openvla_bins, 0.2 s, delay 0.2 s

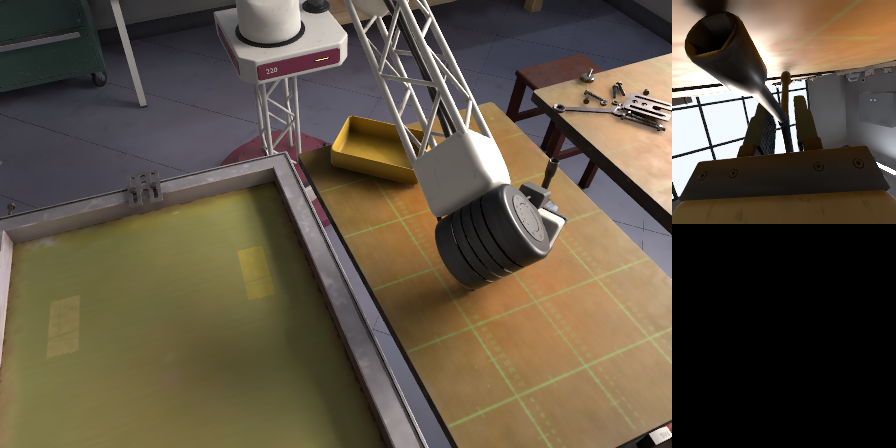R 277 -16 739, 56 -16 81, -77 -47 44, 24. Camera 602, 0 -66 -75

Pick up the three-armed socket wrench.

128 128 128 128 128 128 65
